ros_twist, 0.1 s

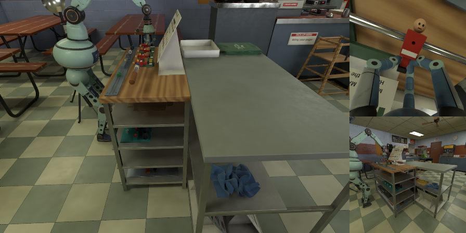R 518 7 910, 4 -6 -100, 18 98 -6, 11, tips 0 -22 145, 12 6 142, 1 6 143. Base. Camera 662 -1657 1332, 3 83 -56, 100 -3 0

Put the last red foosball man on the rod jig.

twist: {linear: {x: 0.002, y: -0.024, z: -0.002}, angular: {x: 0.06, y: 0.04, z: 0.01}}
gripper: {position: 0.000}
thumb: {thumb_x: 0.000, thumb_y: 0.000, thumb_z: 0.000}
index: {index_x: 0.000, index_y: 0.000, index_z: 0.000}
middle: {middle_x: 0.000, middle_y: 0.000, middle_z: 0.000}
cmd_vel: {linear: {x: 0.000, y: 0.000}, angular: {z: 0.00}}
